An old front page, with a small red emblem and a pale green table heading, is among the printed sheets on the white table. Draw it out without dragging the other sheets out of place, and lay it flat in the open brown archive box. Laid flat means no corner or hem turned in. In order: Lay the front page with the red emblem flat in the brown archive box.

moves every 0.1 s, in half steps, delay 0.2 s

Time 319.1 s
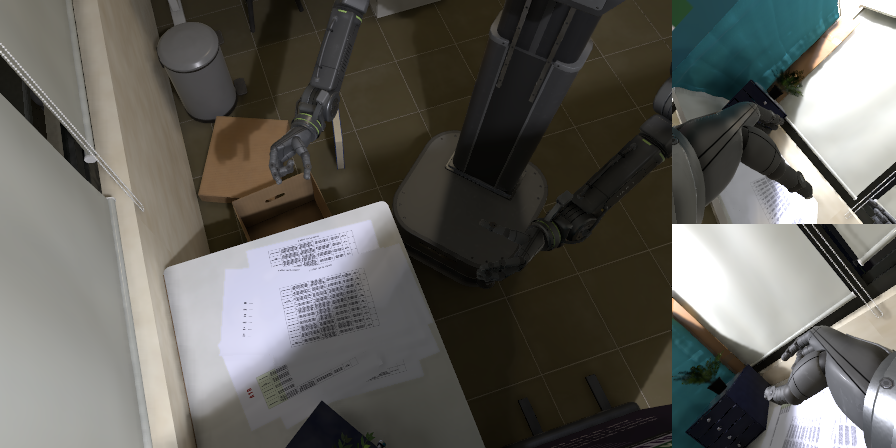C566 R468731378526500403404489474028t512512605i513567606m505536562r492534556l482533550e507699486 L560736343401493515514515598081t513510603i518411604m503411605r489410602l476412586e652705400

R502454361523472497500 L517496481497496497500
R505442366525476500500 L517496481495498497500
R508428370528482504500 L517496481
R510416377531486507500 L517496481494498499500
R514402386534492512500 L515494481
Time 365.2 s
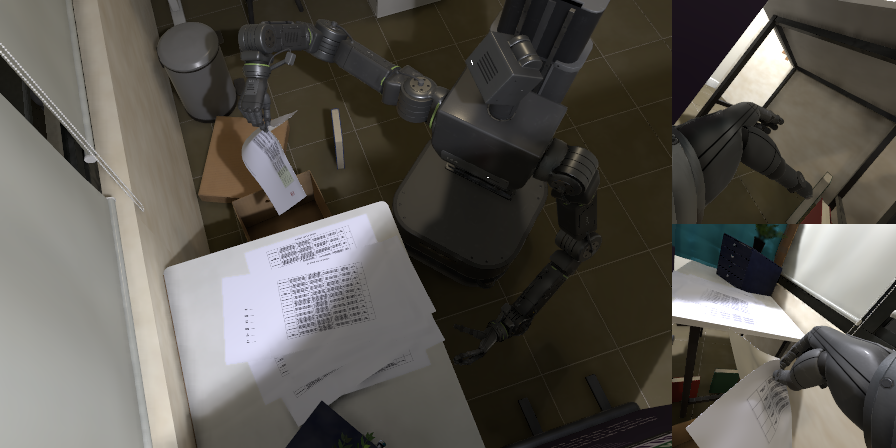C566 R446771437517591462466469411000t513535604i514547605m505537557r492534550l482534546e481787517 L570892329401501510510524597081t513510603i518411604m503411605r489410602l476412586e655859394

R502552500e500554500 L500554500e500556500
R502552500e500556500 L502554500e502556500
R502556500e500556500 L502556500e500556500
R502554500e500556500 L502554500e500556500
R502552500e500556500 L500552500e502554500
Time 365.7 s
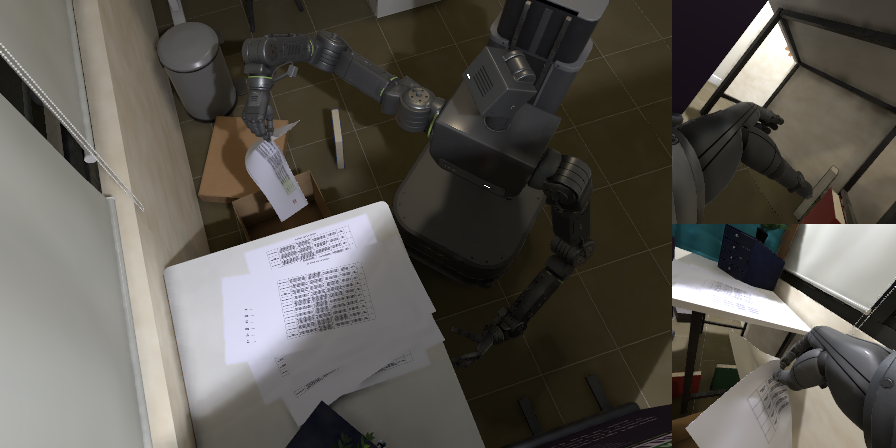C566 R446782437517591462466469411000t513535604i514547605m505537557r492534550l482534546e481798517 L570903329401501510510524597081t513510603i518411604m503411605r489410602l476412586e655871394

R502544500e497554495 L500546500e506554501
R502534500e494548492 L500536500e508546502
R502522500e495532495 L502524500e506532501
hold
L500504500
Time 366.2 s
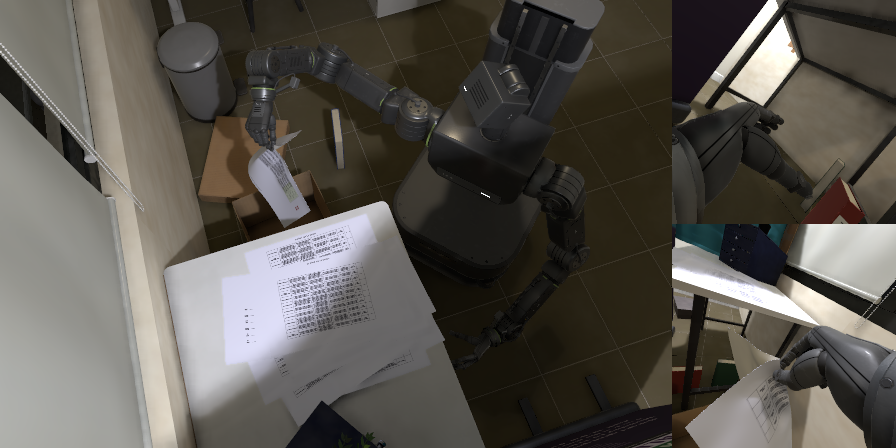C566 R446792437517591462466469411000t513535604i514547605m505537557r492534550l482534546e481809516 L570913329401501510510524597081t513510603i518411604m503411605r489410602l476412586e656881394

hold
hold
hold
R496524499500492502500
R489552495501482502500
R481582493501472502500
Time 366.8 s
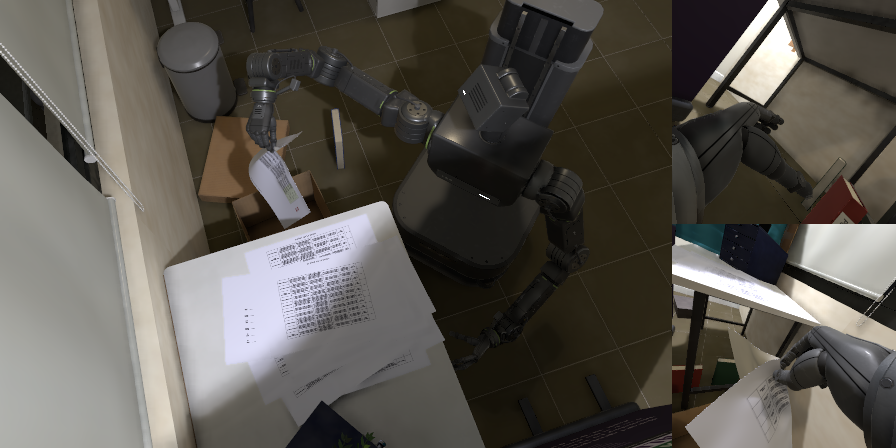C566 R446794437517591462466469411000t513535604i514547605m505537557r492534550l482534546e481811516 L570914329401501510510524597081t513510603i518411604m503411605r489410602l476412586e656883394

R477598493504466501500
R473606492502464500500
R473610492502464500500
R475612492502464499500
R477614493502466499500t500503499i500496499
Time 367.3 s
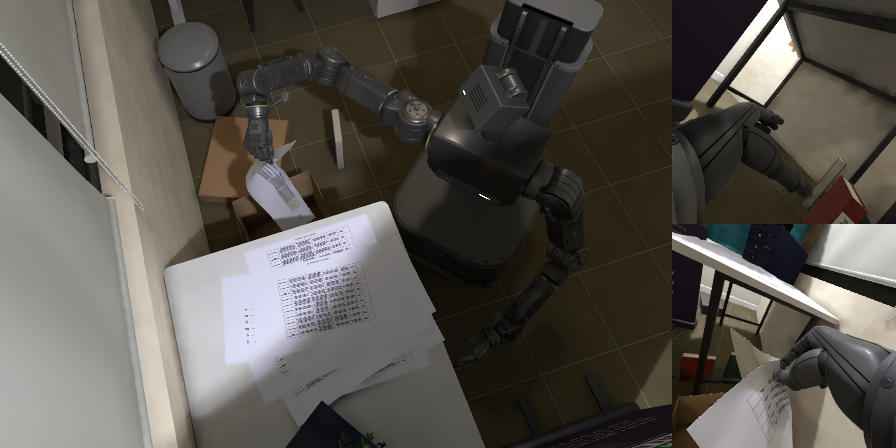C566 R442809436523592467483470406000t513535604i514547605m505537557r492534550l482534546e481812516 L570914329401501510510524597081t513510603i518411604m503411605r489410602l476412586e656883394

R481614493503470495500i501495499m500500499
R483614492502472492500
R485614492502476490500t501504498r500501499
R487616493503478488500l500500499
R491616494502484490500
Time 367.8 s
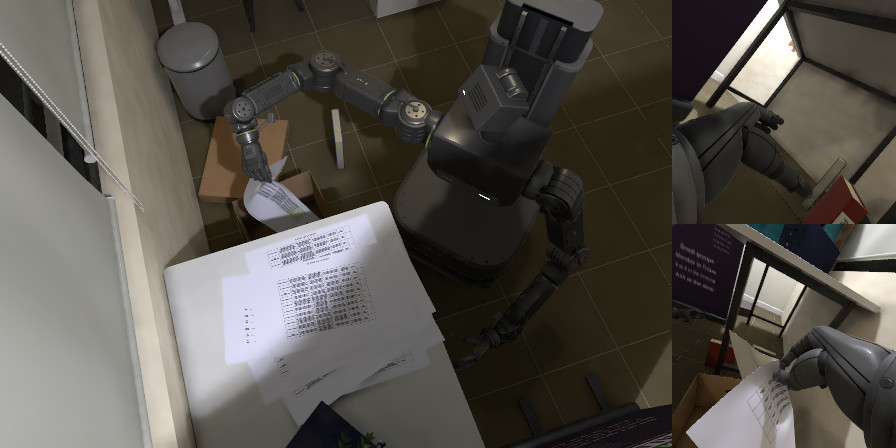C566 R438833434532591475504472404000t513535604i514547605m506537556r492534550l482534546e477812512 L570914329401501510510524597081t513510603i518411604m503411605r489410602l476412586e656883394

R491614494503488495500
R493614496503492497500t500505499
R493614496504494499500
R492616498
R492614498503498503500i500495498
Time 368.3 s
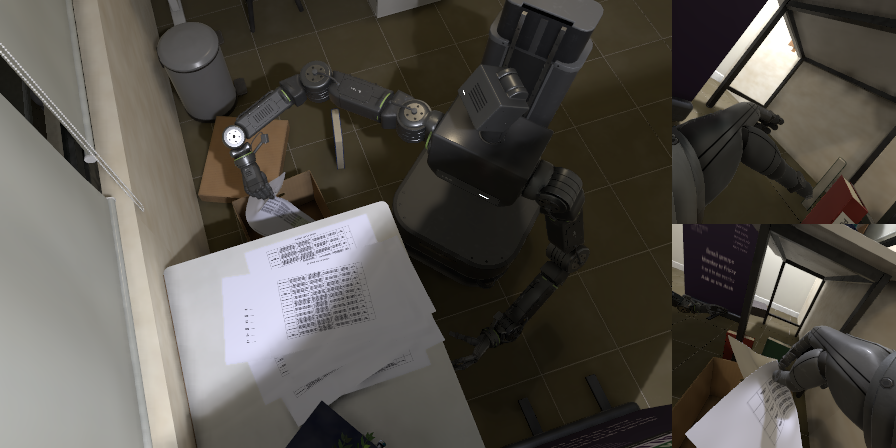C566 R436856433541589480514473405000t513534604i514546605m506537556r492535549l482534545e472814503 L570914329401501510510524597081t513510603i518411604m503411605r489410602l476412586e656883394

R492614498
R492614498503500505500
R493614496503500505500
R493614496505500503500
R493614496
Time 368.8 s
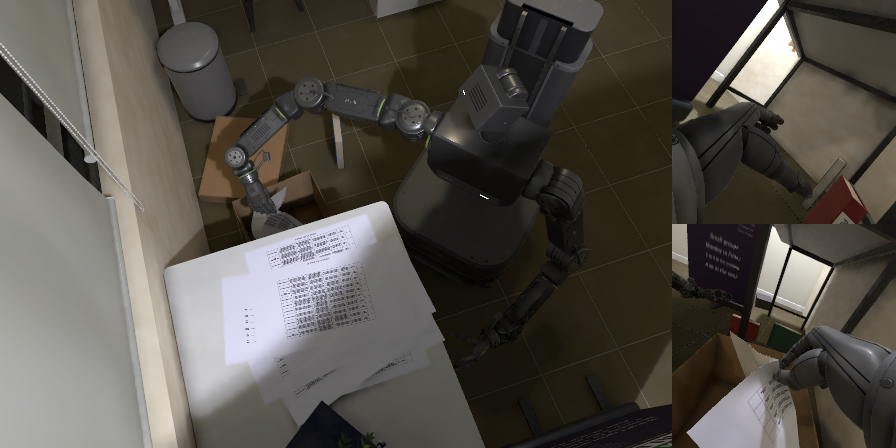C566 R434880432541589483515474405000t513535604i514547605m506537556r492535549l482534545e469819495 L570914329401501510510524597081t513510603i518411604m503411605r489410602l476412586e656883394

R494612499503500503500
R496608499
R500602500503498503500
R510592502505496503500e520578449
R521582507509494506500e519562474
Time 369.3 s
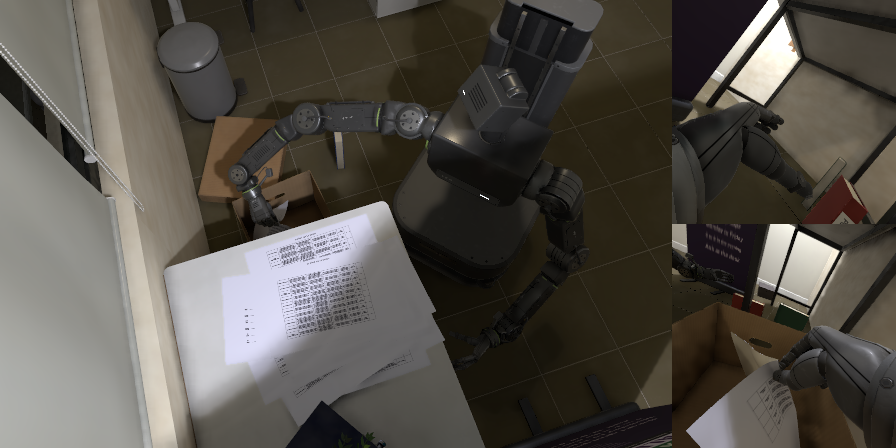C566 R432903431540590485516477404000t513535604i514547605m506537556r492535549l482534545e467833482 L570914329401501510510524597081t513510603i518411604m503411605r489410602l476412586e656883394

R530572513511494507500i501496499e516540502
R536562515513494507500t500503499l501500501e512522517
R536552515515492508500m500500501r500499501e509512525
R536546513515492508500e508508527
R534540512513492507500e509508525
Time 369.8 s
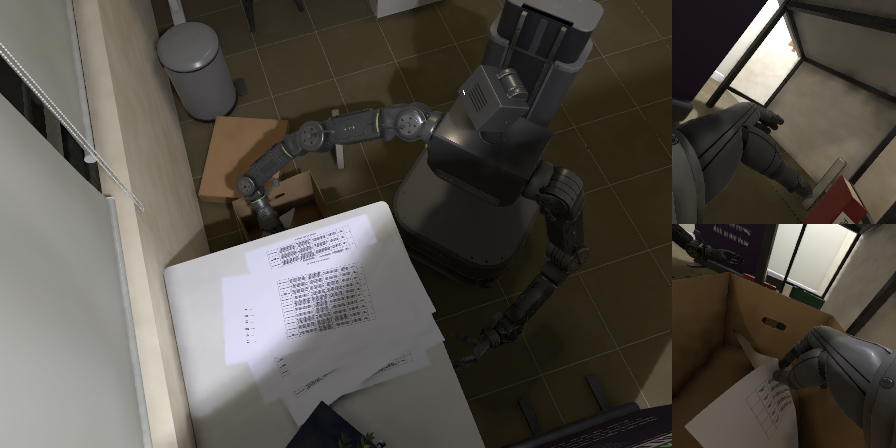C566 R436920433538592491520482404000t513535604i514547605m506537556r492535549l482534545e470844477 L570915329401501510510524597081t513510603i518411604m503411605r489410602l476412586e656883394

R532536512511492507500
R523524507
hold
hold
hold
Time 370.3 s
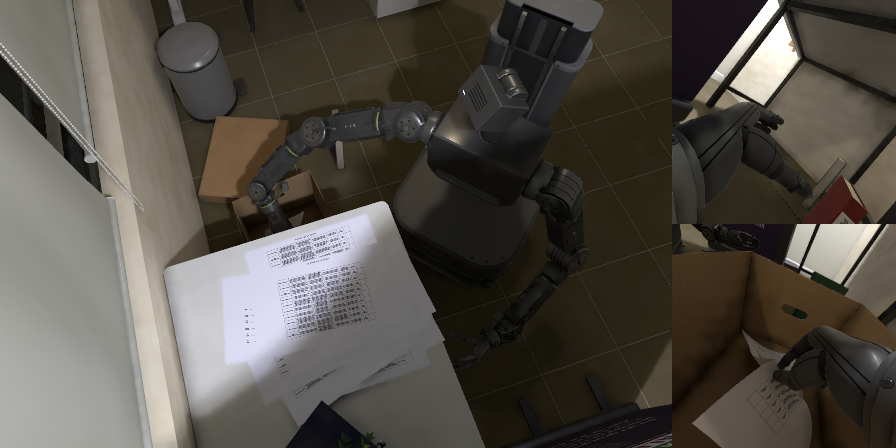C566 R442929436534594501526492404000t513535604i514547605m506537557r492534550l482534546e472846482 L570914329401501510510524597081t513510603i518411604m503411605r489410602l476412586e656883394

hold
hold
hold
R498498501
hold
R498498500
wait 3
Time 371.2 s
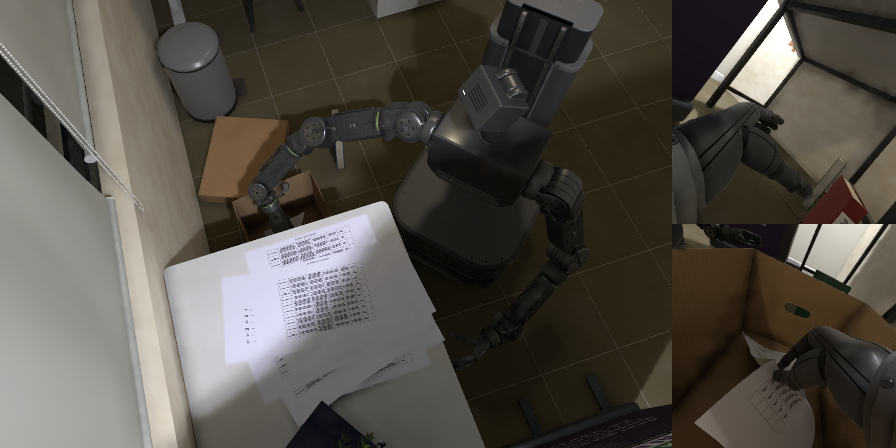C566 R443929436534594502526492404000t513535604i514547605m506537557r492534550l482534546e472846482 L570915329401501510510524597081t513510603i518411604m503411605r489410602l476412586e656883394

R515524506507496504500
R530550511513490507500
R542570514516486510500
R545576517518484510500
R545580517518484510500
R544582514518486510500
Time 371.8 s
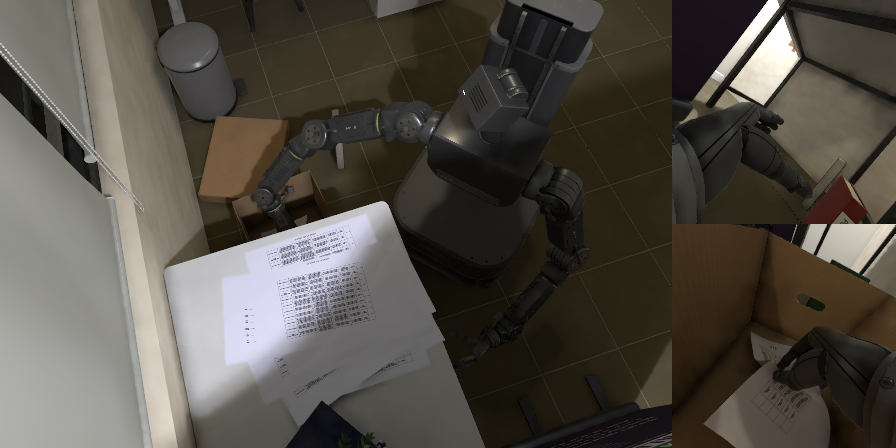C566 R447937438530595509531499405000t513535604i514547605m506537557r492534550l482534546e473848481 L570915329401501510510524597081t513510603i518411604m503411605r489410602l476412586e656883394

R536580513516488510500
R532578512514490509500
R527570508512492509500
R523560507511494507500t500504499
R515540506i500495498
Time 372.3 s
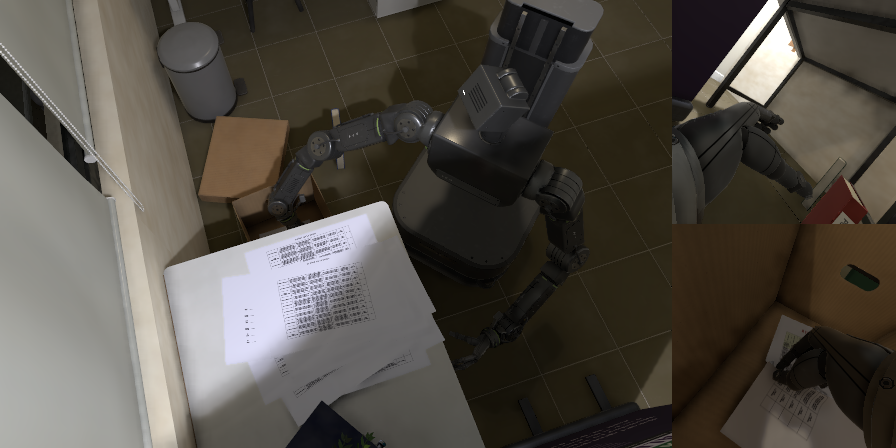C566 R455954441523595523539512409000t513535604i514547605m506537557r492534550l482534546e477856476 L570915329401501510510524597081t513510603i518411604m503411605r489410602l476412586e656883394

R508520502503498503500i500496499
hold
hold
hold
hold
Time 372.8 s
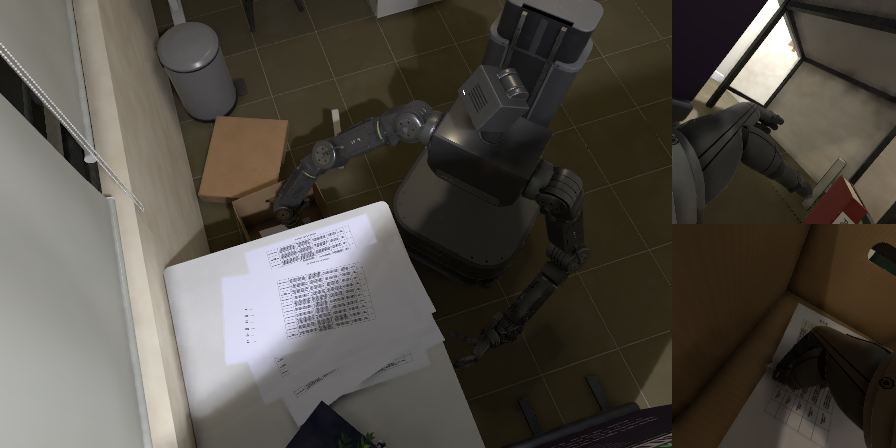C566 R457960442520594527541517410000t513534604i514547606m506537557r492534550l482534546e480861472 L570915329401501510510524597081t513510603i518411604m503411605r489410602l476412586e656883394

hold
Rt500502499i500498499m500500501r500500501l500500501
Rt500496500i500503500m500501503r500500502l500500502
Rt500492500i500506500m500501503l500500503
Rt500492500i499506500m500501503r500500502
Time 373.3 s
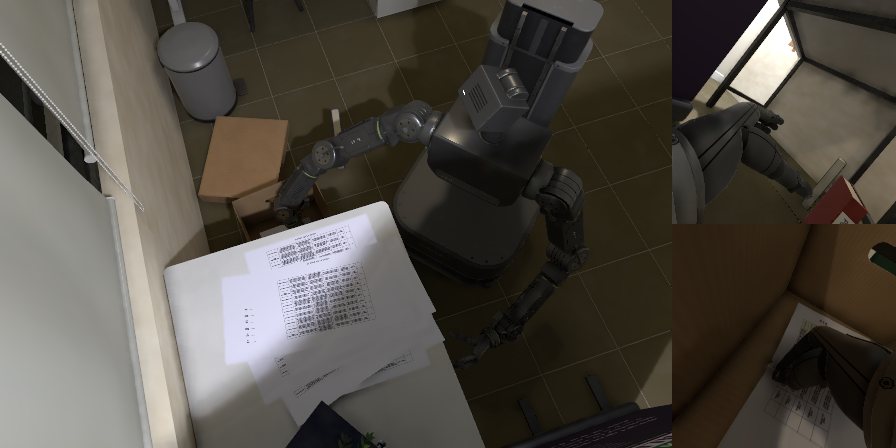C566 R457960442520594527541517410000t513534604i514547605m506537557r492534551l482534546e480861472 L570915329401501510510524597081t513510603i518411604m503411605r489410602l476412586e656883394

hold
Rt500498500r500500502l500500501
Rm500499501
Rt500497500i500503500
Rt500495500i500505500r500500501
Rm500500501l500499501
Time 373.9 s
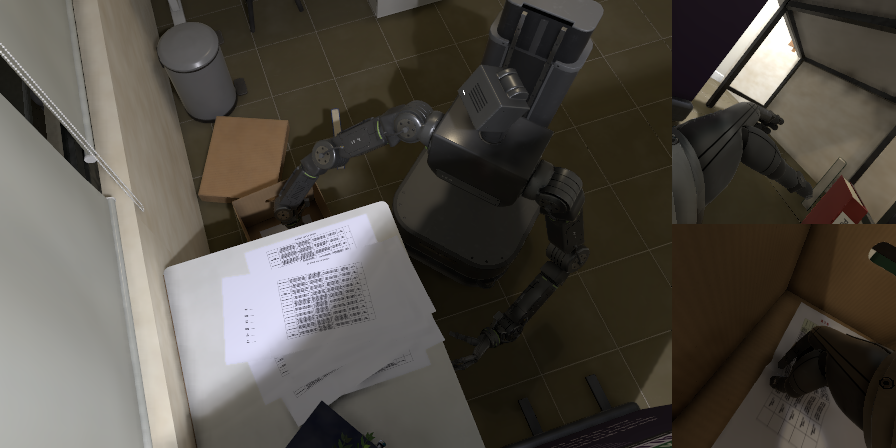C566 R457960442520594527541517410006t513526604i513553605m506537561r492534554l482533549e480861472 L570915329401501510510524597081t513510603i518411604m503411605r489410602l476412586e656883394

Rr500499501
R500496500t500498500i500502500
R500478500t500495500i500505500
R498454500e470452540
R498422500
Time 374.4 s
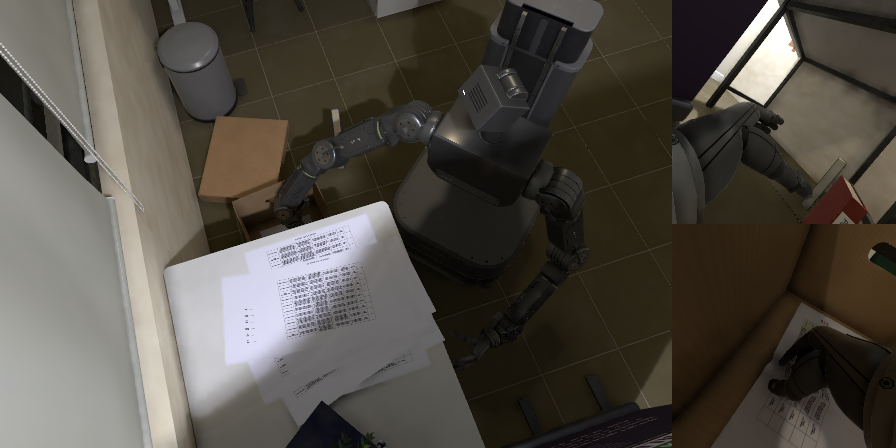C566 R457960442520594527541517410014t513521604i513558605m506537563r492534555l482532550e480861472 L570915329401501510510524597081t513510603i518411604m503411605r489410602l476412586e656883394

R497398497
R496382493
R491374488
R486372482
R482372479
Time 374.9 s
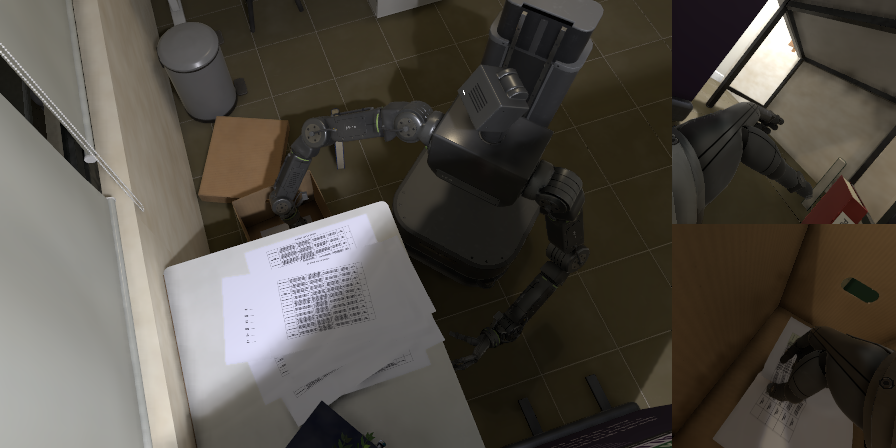C566 R456943441519594527541517410020t513517604i513562605m506537563r492534555l482532550e473847483 L570915329401501510510524597081t513510603i518411604m503411605r489410602l476412586e656883394

R482372479
R480372479
R480372479
R480374479
R480374479
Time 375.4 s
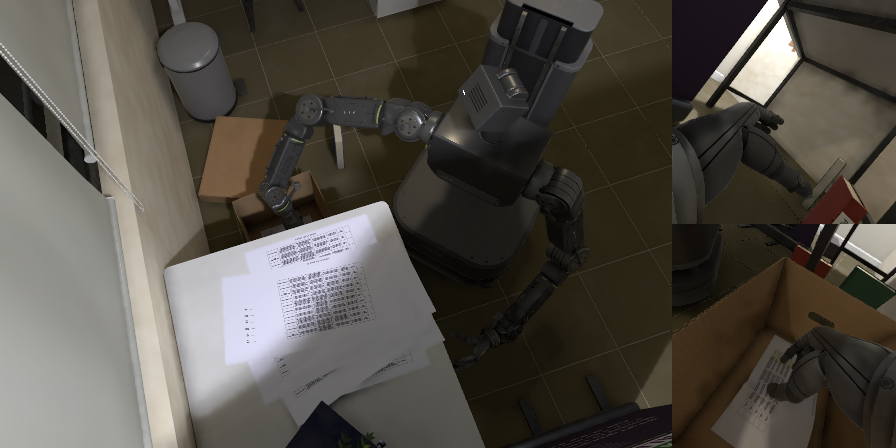C566 R452917437519594527541517410020t513517604i513562605m506537563r492534555l482532550e469832492 L570915329401501510510524597081t513510603i518411604m503411605r489410602l476412586e656883394

R482380479
R487412485
hold
hold
hold
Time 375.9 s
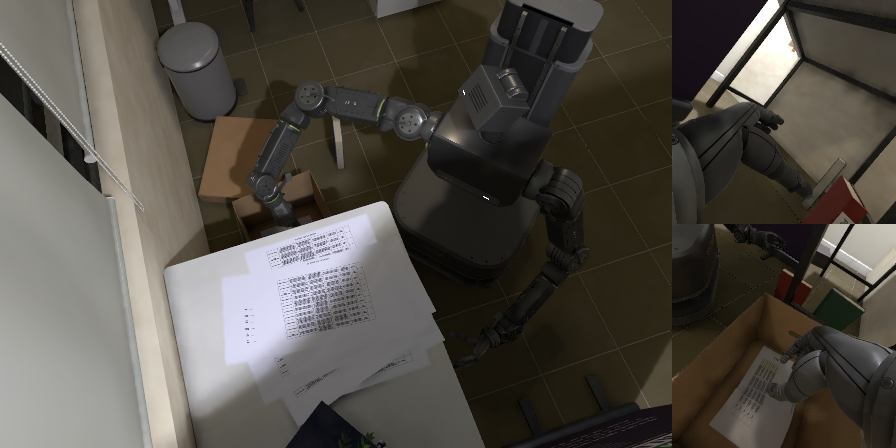C566 R448895433519594527541517410020t513517604i513562605m506537563r492534555l482532550e469823495 L570914329401501510510524597081t513510603i518411604m503411605r489410602l476412586e656883394

hold
hold
hold
hold
hold
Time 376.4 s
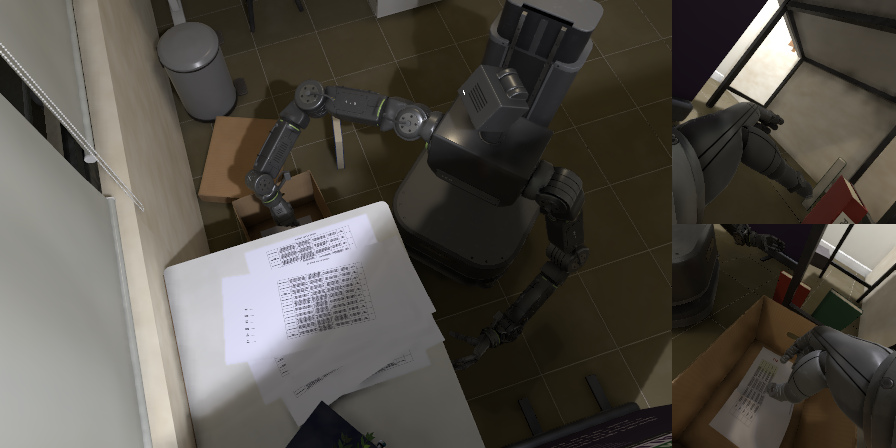C566 R448894433520594527541517410020t513517604i513562605m506537563r492534555l482532550e469823495 L570915329401501510510524597081t513510603i518411604m503411605r489410602l476412586e656883394

hold
hold
hold
hold
hold
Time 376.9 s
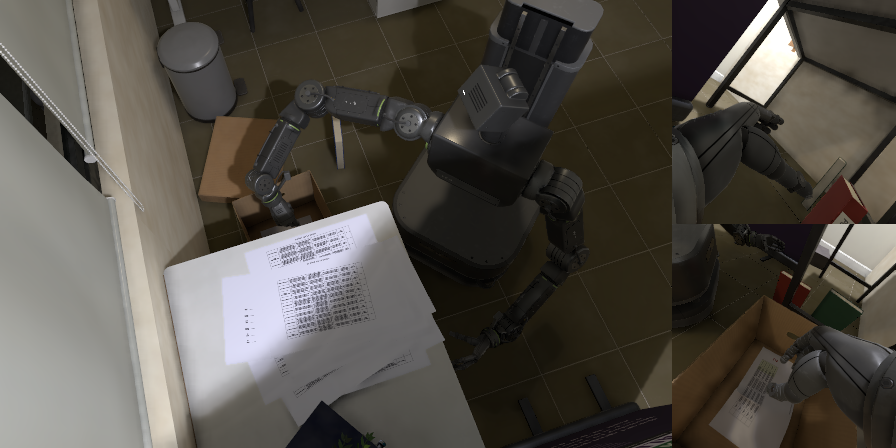C566 R448894433520594527541517410020t513517604i513562605m506537563r492534555l482532550e469823495 L570915329401501510510524597081t513510603i518411604m503411605r489410602l476412586e656883394

done
